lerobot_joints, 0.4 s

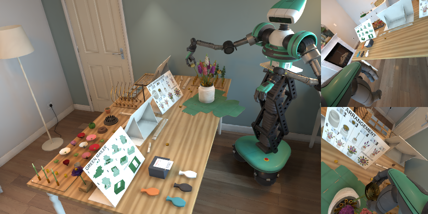R joints 58 30 -7 51 11 -102 34, 552 -470 355, -32 28 -91, 53 -74 -41, 38, tips 15 19 124, 24 73 125, 7 72 125, -10 43 56, -22 42 50. L joints -5 48 6 126 39 -79 23, 419 319 325, 0 0 -100, -100 0 0, 28, tips 15 -25 124, 24 -68 126, 6 -69 125, -10 -40 66, -21 -39 60. Torso joints 448. Base. Camera 1466 1471 1152, -24 -83 -50, -94 32 -9
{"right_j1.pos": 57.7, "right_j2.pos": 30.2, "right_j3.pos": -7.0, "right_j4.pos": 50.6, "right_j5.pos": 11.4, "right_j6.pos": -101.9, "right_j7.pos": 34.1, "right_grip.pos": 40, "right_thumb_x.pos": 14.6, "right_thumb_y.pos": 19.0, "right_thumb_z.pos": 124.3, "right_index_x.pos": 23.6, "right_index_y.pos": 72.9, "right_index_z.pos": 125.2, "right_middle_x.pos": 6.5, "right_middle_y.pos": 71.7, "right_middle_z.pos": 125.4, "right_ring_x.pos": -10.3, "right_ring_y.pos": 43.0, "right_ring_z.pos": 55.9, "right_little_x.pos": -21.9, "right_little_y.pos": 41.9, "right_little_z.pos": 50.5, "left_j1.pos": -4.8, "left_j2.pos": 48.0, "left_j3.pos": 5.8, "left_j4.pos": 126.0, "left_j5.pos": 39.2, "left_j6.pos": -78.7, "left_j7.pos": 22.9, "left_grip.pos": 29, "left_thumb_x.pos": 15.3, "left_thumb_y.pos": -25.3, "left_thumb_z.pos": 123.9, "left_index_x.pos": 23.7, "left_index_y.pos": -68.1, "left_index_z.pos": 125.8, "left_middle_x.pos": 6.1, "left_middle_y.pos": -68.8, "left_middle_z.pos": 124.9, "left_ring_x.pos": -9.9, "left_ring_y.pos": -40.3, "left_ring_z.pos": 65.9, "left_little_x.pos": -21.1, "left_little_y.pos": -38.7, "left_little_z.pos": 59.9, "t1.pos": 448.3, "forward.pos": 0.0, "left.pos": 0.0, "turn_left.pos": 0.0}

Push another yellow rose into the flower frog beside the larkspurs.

{"right_j1.pos": 57.0, "right_j2.pos": 30.2, "right_j3.pos": -6.8, "right_j4.pos": 51.1, "right_j5.pos": 11.5, "right_j6.pos": -101.8, "right_j7.pos": 34.3, "right_grip.pos": 25, "right_thumb_x.pos": 15.9, "right_thumb_y.pos": 37.8, "right_thumb_z.pos": 120.4, "right_index_x.pos": 22.5, "right_index_y.pos": 63.1, "right_index_z.pos": 123.4, "right_middle_x.pos": 6.1, "right_middle_y.pos": 61.9, "right_middle_z.pos": 122.7, "right_ring_x.pos": -10.7, "right_ring_y.pos": 42.5, "right_ring_z.pos": 55.6, "right_little_x.pos": -21.5, "right_little_y.pos": 41.9, "right_little_z.pos": 50.4, "left_j1.pos": -4.9, "left_j2.pos": 48.0, "left_j3.pos": 5.8, "left_j4.pos": 126.1, "left_j5.pos": 39.2, "left_j6.pos": -78.7, "left_j7.pos": 22.9, "left_grip.pos": 29, "left_thumb_x.pos": 15.4, "left_thumb_y.pos": -25.4, "left_thumb_z.pos": 123.9, "left_index_x.pos": 23.7, "left_index_y.pos": -68.0, "left_index_z.pos": 125.8, "left_middle_x.pos": 6.1, "left_middle_y.pos": -68.8, "left_middle_z.pos": 124.9, "left_ring_x.pos": -10.0, "left_ring_y.pos": -41.2, "left_ring_z.pos": 66.0, "left_little_x.pos": -20.8, "left_little_y.pos": -38.6, "left_little_z.pos": 60.0, "t1.pos": 448.3, "forward.pos": 0.0, "left.pos": 0.0, "turn_left.pos": 0.0}
